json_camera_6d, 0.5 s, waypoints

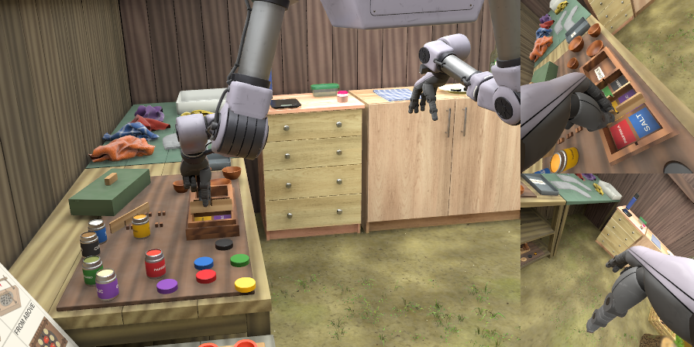R 492 -182 1616, 5 95 31, -26 -29 92, 96, tips 15 -12 123, 26 105 124, 5 106 125, -16 106 122, -40 102 103. L -147 75 1440, 9 99 12, 9 11 -99, 0, tips 15 -41 124, 21 -54 126, 5 -54 125, -12 -43 56, -28 -40 51. Base. Camera 600, -5 -95 -31
{"right": {"position": [0.492, -0.182, 1.616], "rotation": [-0.965, 0.129, -0.230, -0.258, -0.292, 0.921], "gripper": 0.096, "thumb": [0.015, -0.012, 0.123], "index": [0.026, 0.105, 0.124], "middle": [0.005, 0.106, 0.125], "ring": [-0.016, 0.106, 0.122], "little": [-0.040, 0.102, 0.103]}, "left": {"position": [-0.147, 0.075, 1.440], "rotation": [0.992, -0.096, 0.078, 0.088, 0.109, -0.990], "gripper": 0.000, "thumb": [0.015, -0.041, 0.124], "index": [0.021, -0.054, 0.126], "middle": [0.005, -0.054, 0.125], "ring": [-0.012, -0.043, 0.056], "little": [-0.028, -0.040, 0.051]}, "base": [0.000, 0.000, 0.000]}

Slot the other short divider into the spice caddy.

{"right": {"position": [0.492, -0.182, 1.616], "rotation": [-0.968, 0.124, -0.218, -0.246, -0.294, 0.924], "gripper": 0.096, "thumb": [0.015, -0.012, 0.123], "index": [0.026, 0.105, 0.124], "middle": [0.005, 0.106, 0.125], "ring": [-0.016, 0.106, 0.122], "little": [-0.040, 0.102, 0.103]}, "left": {"position": [-0.147, 0.077, 1.442], "rotation": [0.992, -0.096, 0.076, 0.089, 0.144, -0.986], "gripper": 0.000, "thumb": [0.022, -0.080, 0.102], "index": [0.019, -0.030, 0.113], "middle": [0.005, -0.036, 0.114], "ring": [-0.012, -0.042, 0.056], "little": [-0.027, -0.040, 0.051]}, "base": [0.000, 0.000, 0.000]}
